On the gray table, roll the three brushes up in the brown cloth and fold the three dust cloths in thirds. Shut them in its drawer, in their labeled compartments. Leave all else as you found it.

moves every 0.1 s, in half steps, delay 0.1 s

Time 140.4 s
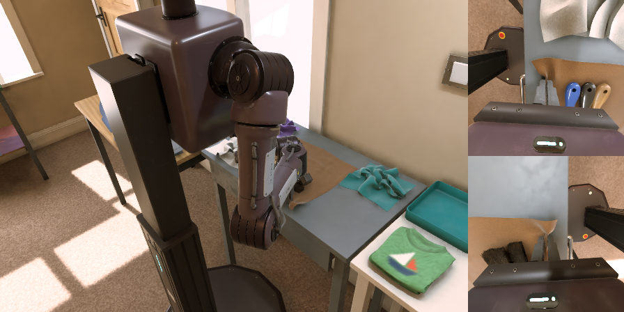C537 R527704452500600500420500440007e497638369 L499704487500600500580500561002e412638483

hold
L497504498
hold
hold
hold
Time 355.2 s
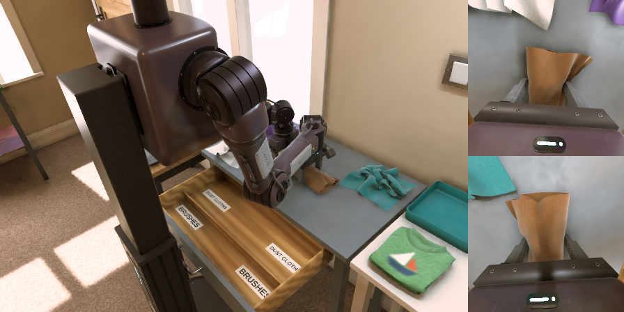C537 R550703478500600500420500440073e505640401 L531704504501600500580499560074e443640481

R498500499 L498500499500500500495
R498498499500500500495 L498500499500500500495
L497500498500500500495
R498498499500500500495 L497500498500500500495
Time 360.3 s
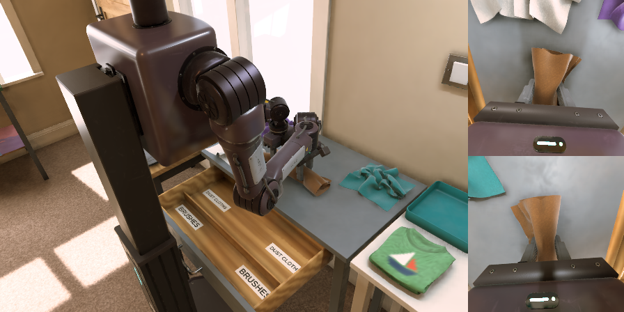C537 R544698474500600500420500440033e499641397 L525698501500600500579500561043e438641478

B498500500
L497504498499500502504 B496500500
R498504499500502500504 B494500500
R500498503500500497500 L498502499500500500504
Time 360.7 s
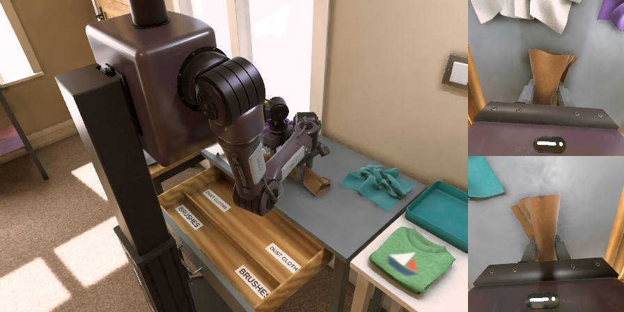C537 R543697473498600500420499440030e498641397 L525697500500600501579500561037e437641478

R508500503498498499504 L506496505501500496504
L502500504500500500504
L497500500500498500504
L496504499500498500504
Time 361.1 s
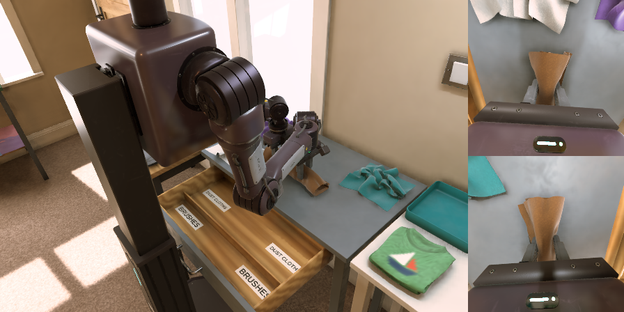C537 R544697474500600500420500440030e499641397 L526697501501600501579499561030e437641478

L497504500500500500504
R500498497499500502500 L497506500500500500504
hold
L498508499501500498504
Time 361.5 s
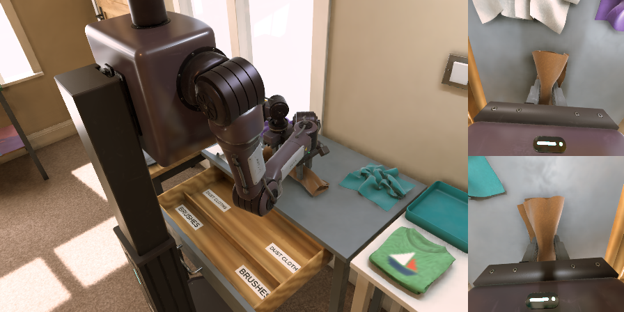C537 R544697474501600500420501440029e499641397 L526696501501600500579499561021e438641477

hold
L498500499499500502504
R498498499500500500504 L497500498
hold
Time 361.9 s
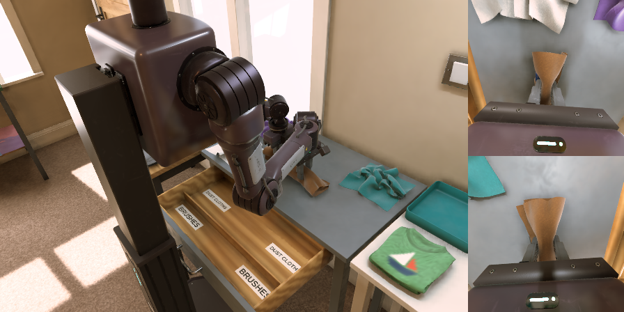C537 R544697474500600500421500439029e499641397 L526696501501600500579499561018e438641477

hold
hold
hold
hold
hold
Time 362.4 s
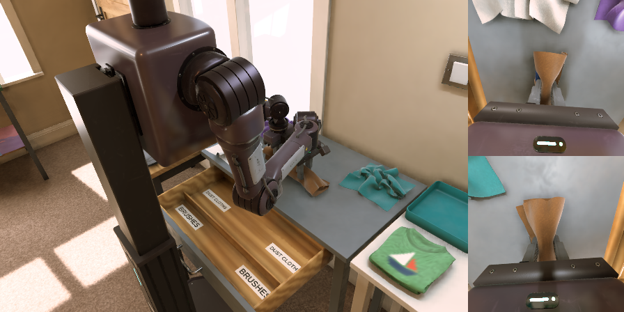C537 R544697474500600500421500439029e499641397 L526696501501600500579499561018e438641477

hold
hold
hold
hold
hold
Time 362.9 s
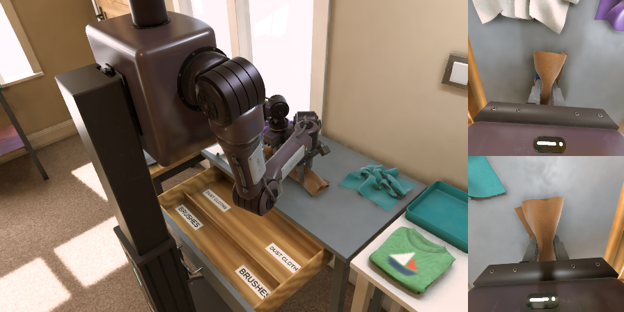C537 R544697474500600500421500439029e499641397 L526696501501600500579499561018e438641477

hold
hold
hold
hold
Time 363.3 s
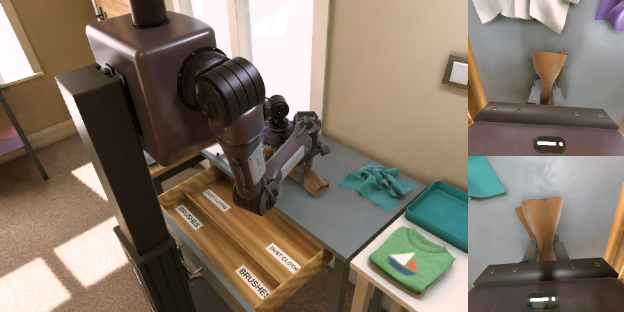C537 R544697474500600500421500439028e499641397 L526696501501600500579499561018e438641477

hold
hold
hold
hold
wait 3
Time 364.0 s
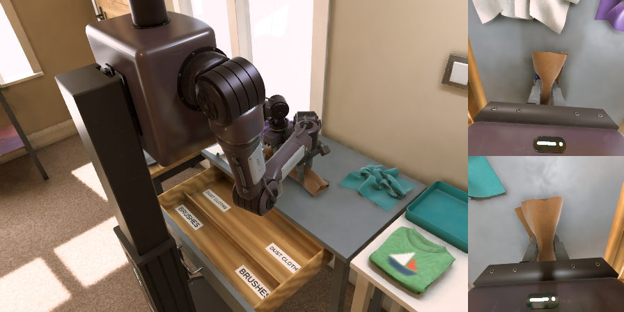C537 R544697474500600500421500439028e499641397 L526696501501600500579499561018e438641477

hold
hold
hold
hold
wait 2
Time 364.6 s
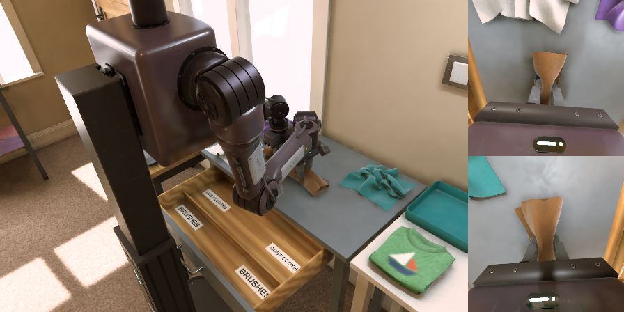C537 R544697474500600500421500439028e499641397 L526696500501600500579499561018e438641477

hold
hold
hold
hold
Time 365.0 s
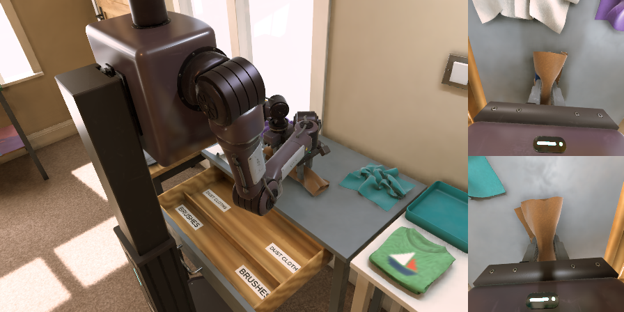C537 R544697474500600500421500439029e499641397 L526696501501600500579499561018e438641477

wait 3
R498500499500500500536 L498500499501500498540
L498500499501500498540
L498500499500500500540
L498500499500500500540
R498500499 L498500499500500500530
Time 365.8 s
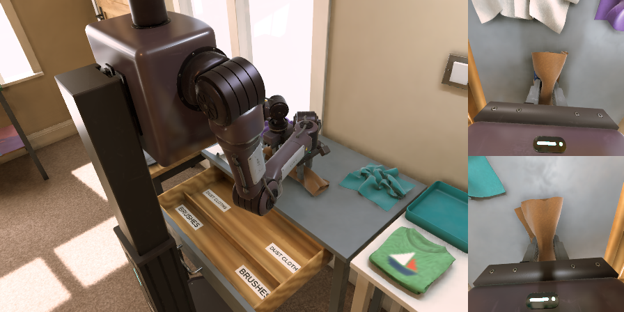C537 R544697474500600500421500439027e499641397 L526696500501600501579498561030e437641477

hold
hold
hold
hold
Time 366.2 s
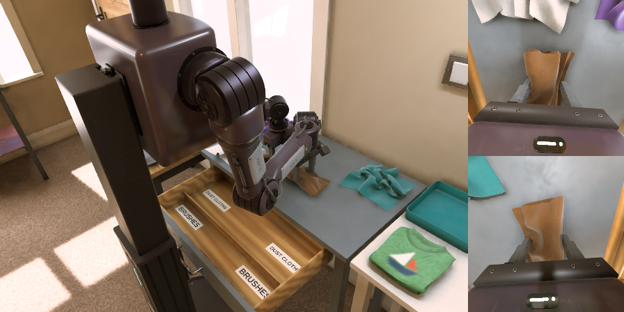C537 R544698474500600500421500439065e499641397 L526697500501600501579499561060e437641477

hold
hold
hold
hold
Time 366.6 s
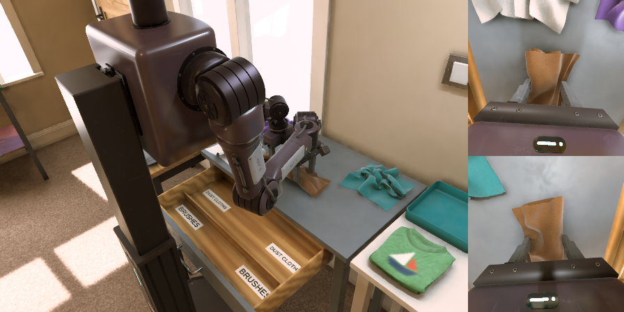C537 R544697474500600500421500439065e499641397 L526697500501600501579499561060e437641477

hold
hold
hold
hold
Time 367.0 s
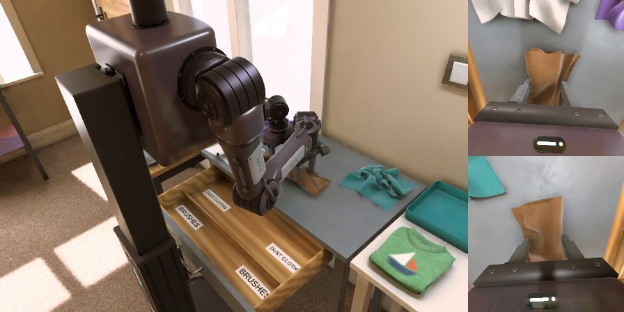C537 R544697474500600500421500439065e499641397 L526697500501600501579499561060e437641477

hold
hold
R498484499 L497484500
R498468499 L497468500499500502500
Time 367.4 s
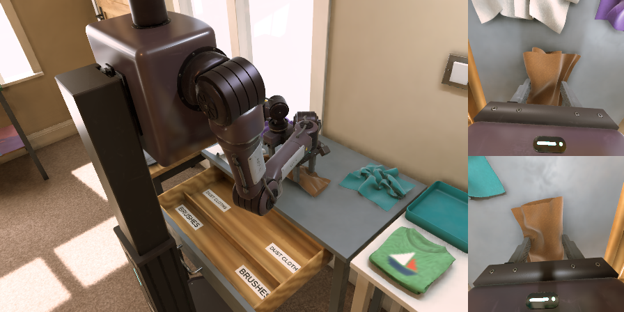C537 R544697474500600500421500439065e498641397 L526696500501600501579499561060e437641477

R500460500500502500500 L498462499
R501462498501502498500 L497464500
R510472487502500497500 L491474508501502498500
R517482478504500495500 L485484516505502496500
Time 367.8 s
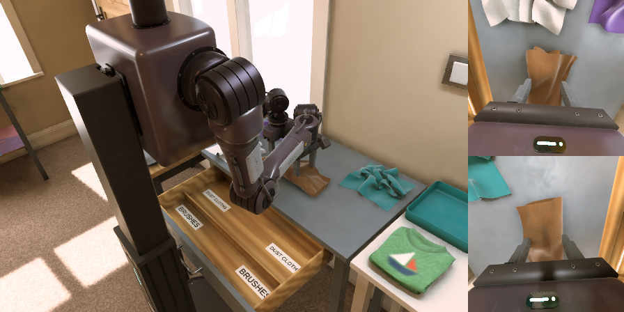C537 R544689474501600501420501440065e496641398 L525689501501600500579499561060e438641476

R521484473505500494500 L480486520506500495500
R521484473505500494500 L480486520505498494500
R521486473505500494500 L480488520504500495500
R519488475504500495500 L484490518504500495500
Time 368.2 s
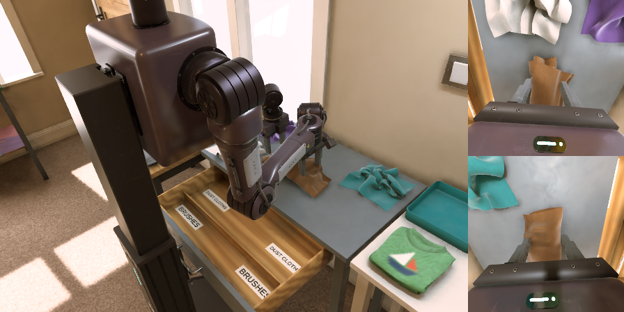C537 R549686468505600504420506440065e495642393 L521686506505600504579494561060e433642476

R512492484502500497500 L490492510
L495496504501500498500
hold
R498498499
